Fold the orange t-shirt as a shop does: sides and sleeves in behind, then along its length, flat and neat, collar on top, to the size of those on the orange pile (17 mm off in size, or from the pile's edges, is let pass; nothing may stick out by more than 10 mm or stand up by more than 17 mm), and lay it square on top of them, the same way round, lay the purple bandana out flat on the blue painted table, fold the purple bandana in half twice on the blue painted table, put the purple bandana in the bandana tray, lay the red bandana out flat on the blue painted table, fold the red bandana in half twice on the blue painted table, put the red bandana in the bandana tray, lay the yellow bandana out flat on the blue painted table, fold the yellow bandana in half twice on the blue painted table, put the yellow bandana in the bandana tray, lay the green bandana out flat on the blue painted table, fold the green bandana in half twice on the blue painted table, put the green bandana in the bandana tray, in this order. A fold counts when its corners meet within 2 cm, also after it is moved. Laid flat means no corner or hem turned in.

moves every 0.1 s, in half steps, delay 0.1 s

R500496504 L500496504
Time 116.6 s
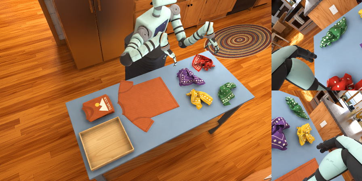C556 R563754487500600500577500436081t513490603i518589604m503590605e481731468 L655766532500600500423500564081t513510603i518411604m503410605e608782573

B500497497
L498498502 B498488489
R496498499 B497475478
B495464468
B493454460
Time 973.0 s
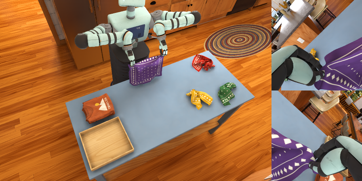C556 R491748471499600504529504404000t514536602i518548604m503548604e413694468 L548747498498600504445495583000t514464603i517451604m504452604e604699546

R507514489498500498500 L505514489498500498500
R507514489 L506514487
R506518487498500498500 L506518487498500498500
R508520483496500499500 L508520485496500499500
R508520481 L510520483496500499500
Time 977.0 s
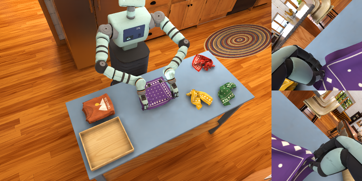C556 R518804414504599488529487405000t514536602i518548604m503548604e439740457 L575804441507599489446513583000t514464603i517451604m504452604e595749530

R503502492498500500500 L503502492
hold
R500498500
hold
hold
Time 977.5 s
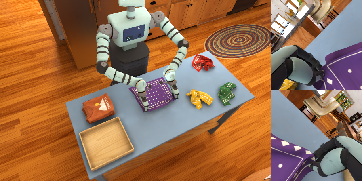C556 R519805412504599487529486405000t514536602i518548604m503548604e441741458 L575805439508599489446514583000t514464603i517451604m504452604e593750529

hold
hold
R499498504 L500498502
R499500504 L500500502
R500504502 L500504502
R500508502502500500500 L500508502500500502500
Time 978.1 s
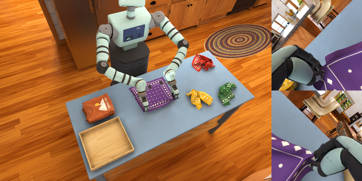C556 R519806412504599487529486405000t514536602i518548604m503548604e441741458 L576806439508599489446514583000t514464603i517451604m504452604e593750529

R500510502 L500510502502500502500
R502512502502498500500 L502512504
R500514502502498502500 L502514504502500502500
R500514502504500501500 L500514502
R500512502 L500514502502500502500
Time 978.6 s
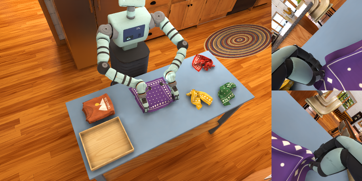C556 R519810412503599489530489405000t514536602i518548604m503548604e442743458 L576810439506599491446511583000t514464603i517451604m504452604e592751529

R500512502502500502500 L502514502504500501500
R500512502504500501500e514502502 L502510500504500503500
R500510500504500501500 L500508500
R500506500504500501500 L502506500502500502500
R502504498506500501500 L502506498504500503500
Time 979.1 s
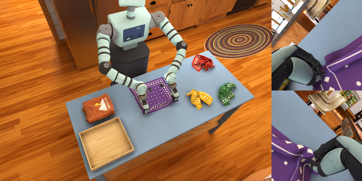C556 R519814412502600493530493405000t514536602i518548604m503548604e444744459 L577814439504600494446507584000t514464603i517451604m504452604e591753529

R502504498506500501500 L501504496507500505500
R501504496506500501500 L502504498506500503500
R501502496506500501500 L502502498504500503500
R502500500
R500498502 L500498502
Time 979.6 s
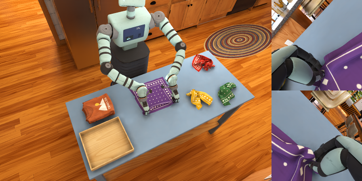C556 R520816411501600499530499404000t514536602i518548604m503548604e447745459 L577816437500600499445501584000t514464603i517451604m504452604e588753527

R498496502500500502500 L500498502502500500500
R498496502
L498496502
hold
R500496500t500506498i499495498m501498499 L500496500t500495498i500506499m500501500
R500496498t499497501i500501500m500502501 L502496500t499503501i500501500m500498501
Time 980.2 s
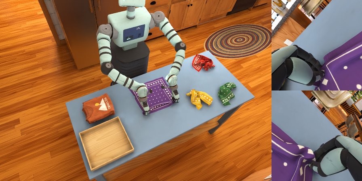C556 R520816411500600499530499404000t514536602i518548604m503548604e447745459 L577816437500600500445500584000t514464603i517451604m504452604e588753526

R500496498t499489502i500506501m500506501 L502496500t499511502i500495501m500494501
R502496498t499490502i500505501m500504501 L502496498t499510502i500496501m500496501
R502496498t500487501i500508501m500507500 L502496498t499513501i500491500m500493500
R500496498t500495500i500502500m500502500 L502498498t500504500i500498500m500499500
R500496498t500493500i500506500m500506500 L502496498t500507500i500494500m500494500
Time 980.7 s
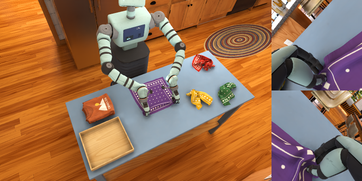C556 R520816409500600500530500404014t513526604i517553605m503553605e448745459 L578816436500600500445500584014t513473605i517447605m504447605e587753526

R500498498t500498500i500502500m500502500 L502496500t500502500i500498500m500498500
R502498498t500494500i500506500m500506500 L502496500t500507500i500493500m500493500
R502496498t500498500i500502500m500502500 L502496498t500502500i500498500m500498500
R500496498t500493500i500506500m500506500 L502496498t500507500i500493500m500494500
R500496498t500497500i500502500m500502500 L502496498t500502500i500498500m500499500
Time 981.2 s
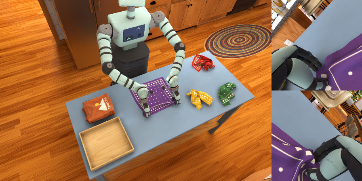C556 R521816408500600500530500404028t513519604i518560605m503560605e449746460 L579816435500600500445500584028t512480604i517440605m504440605e586753525

R500496498t500493500i500506500m500506500 L502496498t500507500i500493500m500494500
R500496498 Lm500495500
Ri500504500m500504500 L500496502i500496500
hold
hold
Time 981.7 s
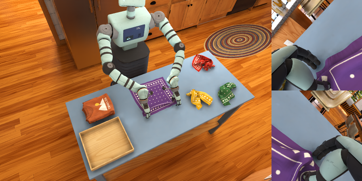C556 R521816407500600500530500404041t512513604i518566605m503566605e450746460 L579816434500600500445500584041t512487604i517434605m504434605e585753524

hold
hold
R498492502 L500494502e497492494
R498488502 L500488502
R500482502 L499480504
R500476504 L499476504
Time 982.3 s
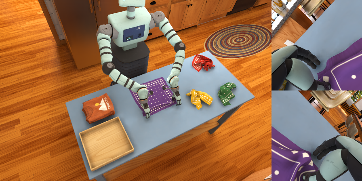C556 R521815407500600499530499404042t512512604i518566605m503567605e450745460 L579815434500600500445500584042t512488604i517433605m504433605e586751524

R499472504502500500500 L498474502
R498472502 L498472502
R497472504 L499470506500498500500
R493470507500502500500 L499470510500496500500
R489466509500506500500 L500466516500496500500
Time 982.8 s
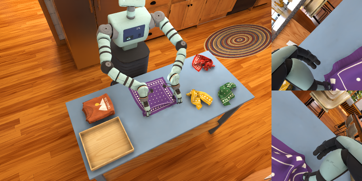C556 R521808407500600500529500404042t512512604i518566605m503567605e448742459 L579808435500600500445500583042t512488604i517433605m504433605e588748525

R485464512500506500500e487476494 L500464518500494500500
R486466514500506500500 L499466520500494500500
R485468512500506500500 L499470520500494500500
R489476511500504500500 L500476514500496500500
R493482509500502500500 L499482510500496500500
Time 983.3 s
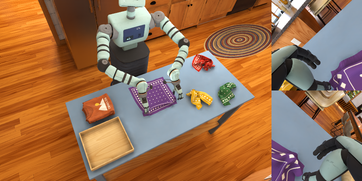C556 R517800410500600500524500403042t512512604i518566605m503567605e443736457 L579800439500600499440501580042t512488604i517433605m504433605e593745527

R495490505500502500500 L499490506
R498494502 L500496504
hold
hold
R500502504t500501500 L498502502500502500500t500498500i500502500m500502500
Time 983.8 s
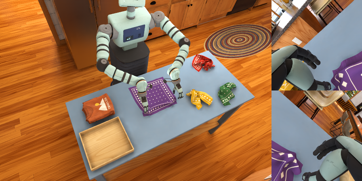C556 R517799410501600500523500403042t512512604i518566605m503567605e442735457 L579799440500600499439501579042t512488604i517433605m504433605e594744528

R499508506 L496506500t501494500i500503500m500501500
R499514510500498500500 L492514499500502500500t500498500i500502500m500502500
R499520510500496500500 L490520499500504500500
R499526510 L490524497500504500500t500502500
R499528510500498502500 L492526497
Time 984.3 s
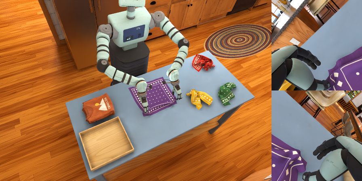C556 R517802412501600500525500403041t512513604i518566605m503567605e442737457 L578802439500600500441500581037t513485604i517436605m504435605e593746527

R499524510 L494524499500502500500
R499522508500498500500 L494522501
R499522506 L496520502500502500500
R499520504 L498518502
R500518502 L500518502
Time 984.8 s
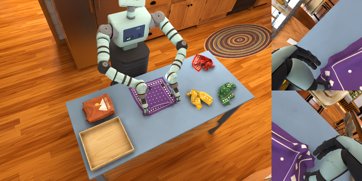C556 R517811413500600500526500403041t512513604i518566605m503567605e443741458 L577810438500600500443500582038t513486604i517436605m504435605e590750526

R500518502 L500518502e491504495
R498516502 L499516504
R498512502 L499512504
R500508502 L500508502
R500504502 L500504502
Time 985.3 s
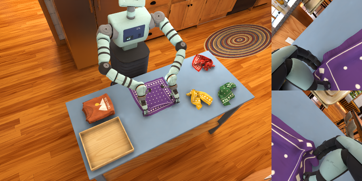C556 R517816413500600500526500403041t512513604i518566605m503567605e444745458 L577816438500600500443500582038t513486604i517436605m504435605e589752526

L498502502
R498498502
hold
Rm500499500
hold
R498500502
hold
L498500502
Ri500499500 Li501499500
R498502502m500500501
hold
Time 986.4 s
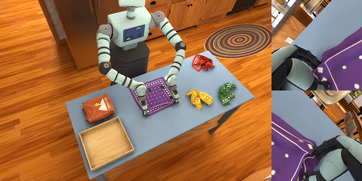C556 R517816413500600500526500403041t512513604i518566605m503566605e444745459 L577816438500600500443500582038t513486604i518435605m504435605e588752526

hold
L500502502
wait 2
R500502500t500494500i500506500m500506500 L500500500t500506500i500493500m500493500
R500502498t500489500i500511500m500513500 L504500500500496502500t500514500i500486500m500486500
R500500496502502500500t500484500i500517500m501522500 L506500497t501522499i500478499m500478500
R501500494t500484500i500518500m501525499 L506502497502496500500t501519499i499480499m500476499
R501502494500502500500i500511500m501522498 L506502497502494500500t500510500i499486498m500479498
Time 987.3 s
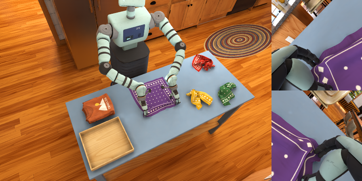C556 R517816413500600500525500403059t512504605i518575606m504576605e445745459 L577816438499600500441500581061t513497605i518423606m504425605e588753526

R499502494500502500500 L506500497t500502500i500498500m500485498
R500500496m500506498 L506500497500496500500i500504501m500493498
R500500496500502500500t500501501m499498501 L504498498t500496501m500498500
R500500496t500506501i500498500m499492502 L504500498500496500500t500491502i500507502m500508502
R500502496502502500500t501511502i500496501m499490503 L504500498t500486502i500509502m500511503
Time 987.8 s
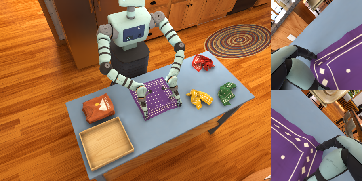C556 R517817411500600500524500403081t512493604i518585606m504597603e446746459 L579817437500600500438500579081t513507604i518413605m503403603e586753524

R500502496t501515503i500493502m500490502 L504502500500496500500t500486502m500511502
R500502498 L504502500t500490501
R500504498500502502500t500508501 L504504500500498500500t500495501
Rt500504500i500498500 L504504498500498500500t500499500i500501500
R500504498t500502500 L504502498t500501499i500499499m500500501
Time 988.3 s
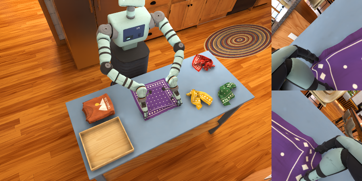C556 R517816409500600500522500403065t513504607i518579607m504585606e447746459 L579816436500600500436500577067t512497606i518421606m504415605e585753524

R500504496t500501500i500501500m499500500 L504502500500498500500t500502499i500497499m500499500
R500504496500502500500t500499500m500501500 L504502500
Rt500498499i500503499 L502502500502498500500i500499500m500499500
R500502500t500497499i500503499m500502500 L502502500t500507499i500496500m499500500
R500502500t500496499i500503499 L502502500500498500500
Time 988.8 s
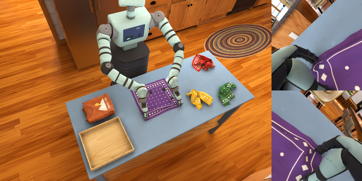C556 R517816409500600500521500402067t512503606i518580607m504585606e448746459 L580816435500600500435500576070t512499605i518419606m504415605e584753523

hold
Rt501497499i500505498 Li500499499
R498500500t501497499m500501499
hold
R500502500t500494499i500506498m500499499
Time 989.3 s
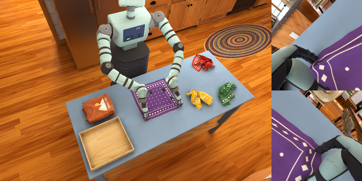C556 R517816408500600500521500402072t513499605i518580607m503586606e448746459 L580816435500600500434500575077t512505604i518415605m503416605e584753523

Ri500507498m500499500 Lm500500501
Ri500508497 Li500500501
Rt500499500i501508497
hold
R498500502i501506497 Lm501499500
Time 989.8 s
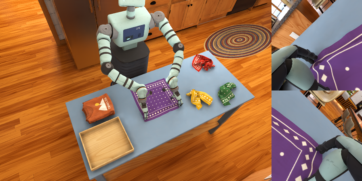C556 R517816408500600500521500402080t513493604i517584606m503586605e448746459 L580816435500600500434500575078t512506604i518414605m503416605e584753523

Ri500503498
Ri500501499
Ri499500500 L500496502500500500500
Ri500501500 L500492502
L500490504498500500500
L500488504m499500500
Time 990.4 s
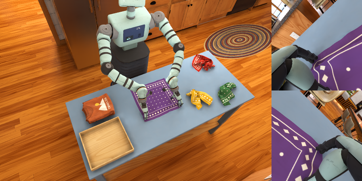C556 R517816408500600500521500402080t513493604i518585606m503586605e448746459 L581816435501600499434501575078t512506604i518415606m504415605e584753523

R498500502502500500500 Lt500493500i500503500m499506500
L500494502t500488500i500509500m499511500
Rm500500501 L502496500t500487500i500509499m500512500
L504496498t500490500i500509499m500512500
L504498498i500508500m500505500
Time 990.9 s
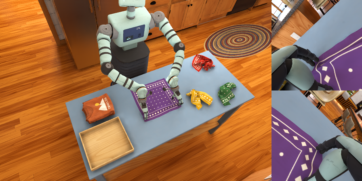C556 R517816408500600500521500402080t513493604i518586605m504586605e448746459 L581815435500600499434501575057t512494604i518424605m503425605e585752523

L504498498m500504500
L503498496t500496500i500502500m500501500
L505498495t501492500i500503500m500502500
L506496497500500498500t500499500i500501500m500501500
L504496498t500502500
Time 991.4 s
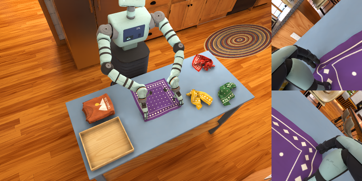C556 R517816408500600500521500402080t513493604i518586605m504586605e448746459 L583815433501600499434501575043t513486605i518431605m503431605e584752522

L502498498
L502498500
Rm499500500
L500500502
L500502502
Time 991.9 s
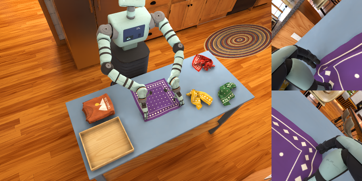C556 R517816408500600500521500402080t513493604i518586605m503586605e448746459 L584815432501600499434502575046t513490605i518431606m503431605e583752522

L498504502
L498506502
L498506502
R498500502m500500501 L498506502
hold
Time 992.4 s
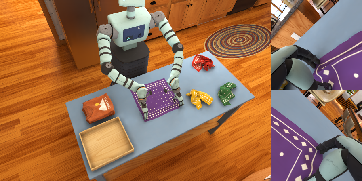C556 R517816408500600500521500402080t513493604i518586605m503586605e448746459 L584816432501600499434502575046t512490604i518431606m503431605e582753522

hold
hold
Rm500499500
hold
Rm500499500 L498504502
hold
L500502502t501501501
Rm500499500
Lt502501501
Lt502501500
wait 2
Lt502509500i500494500m500494500
Rm501498501 L502502500t502516499i500488500m500488500
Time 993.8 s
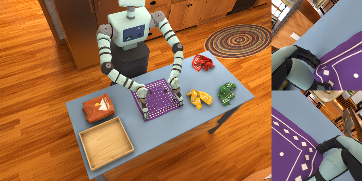C556 R517816408500600500521500402080t513493604i518586605m503586605e448746459 L584816432501600499434501575046t512490605i518431606m503431605e582753522

L504502498t502518499
L502502498498500498500t502515498
L502502500t501509498m500495500
L504500500498500500500
L504500500t500502500
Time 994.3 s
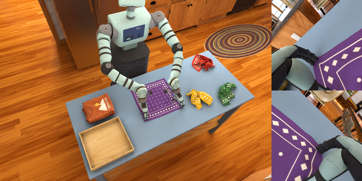C556 R517816408500600500521500402080t513493604i518586605m504586605e448746459 L584817431502600498434502575075t514508603i518420606m503421605e581753521

Rm500499501 L504502500t499499500m500497500
L504500500t499497501
L502502500t498496501m500499500
L502502500t499490502i500503500m500503500
Lt499485503i500506501m500505501
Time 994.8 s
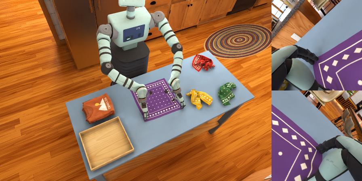C556 R517816408500600500521500402080t513493604i518586605m504586606e448746459 L585817430501600498434503575077t514509603i518419606m503419605e580753521

Lt500484503i500506501
Rm499498500 L500504502t500487502m500504500
L502504502498500498500t500492501i500501500m500502500
Lt500495500i500499499m500500499
Lt500497500i500498499m500499500
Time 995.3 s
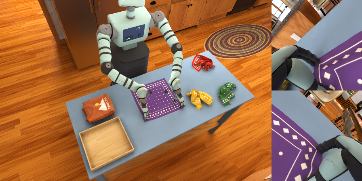C556 R517816408500600500521500402080t513493604i518586605m503586605e448746459 L585816430501600498434502575063t513500605i518425607m503425605e580753520

Rm500498500 L500504502t500502499i500494499m500495500
hold
hold
Lt500501500
hold
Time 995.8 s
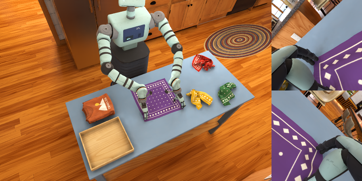C556 R517816408500600500521500402080t513493604i518586605m503585605e448746459 L585816430501600498434503575070t512502604i518420605m503420605e580753521

hold
R498500502500500500500
R498500502498500500500
R498502502498500498500
R499502504498500498500m500499501
Rt500497499i500503499m500504501
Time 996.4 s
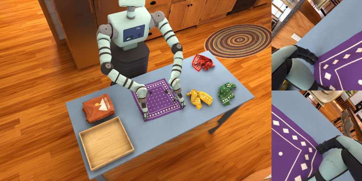C556 R517817408501600498521498402080t513493604i518586605m503585605e447746459 L585816430501600497434503575070t513502604i518419605m503420605e580753521

R500502502t500496499m500505501
Rt500495498m500506500
hold
hold
R500502502
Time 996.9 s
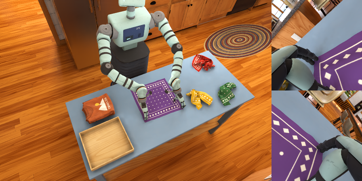C556 R517817408501600497521497402081t513489603i518589604m503591606e447747459 L585816430501600497434503575070t513502604i518419605m503420605e580753521

R500502502 Lt501501500
Rt501500500
hold
R498504502t501502501m501500500
Rt501503501
R500502502t501504501m501499500
Rt501505501 Lt500501500
R500502502500500500500t501505501m500498500
Rt501505501
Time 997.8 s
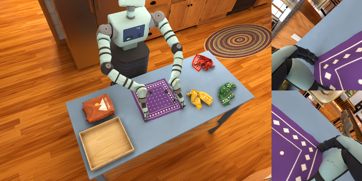C556 R517817408501600498521498402081t513490603i518589604m504591605e447747459 L585816430501600497434503575070t513502604i518419605m503420605e580753521

hold
Rt501505501m500498500
hold
Rt500503501m500498501
Rt500502500
hold
Rm499498501
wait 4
Rm500498500
hold
